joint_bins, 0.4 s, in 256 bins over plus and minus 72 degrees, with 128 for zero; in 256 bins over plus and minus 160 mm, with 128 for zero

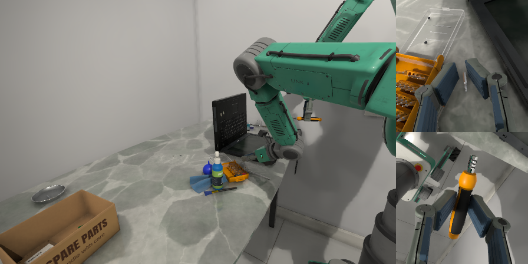R joints 163 -6 17 132 1 -29 -8, 343 -183 203, 0 0 -100, 42 -91 0, 16. L joints 104 -12 37 108 -150 -77 -31, 513 6 36, 87 -5 -48, -5 -100 0, 12. Torso joints 263. Base. Camera 109 681 416, 68 -66 -31, -70 -71 -5

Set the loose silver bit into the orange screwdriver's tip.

128 128 128 128 128 128 128 0 125 128 125 125 125 130 129 27 128 128 128 128
